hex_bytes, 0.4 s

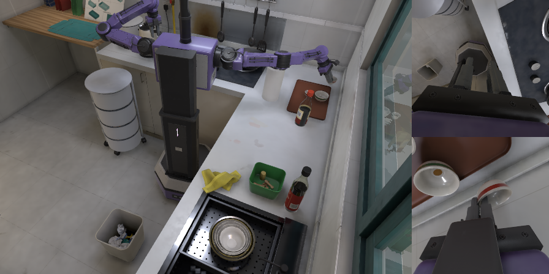R 826 984 1535, 54 83 -16, 57 -22 79, 8. L -327 820 1804, 0 100 0, 87 -1 50, 30. Base. Camera 1899, 1 70 71, 100 -2 0

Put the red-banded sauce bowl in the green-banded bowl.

8A449E7D7A8970DB91FFF800800800800800800AEA800800800
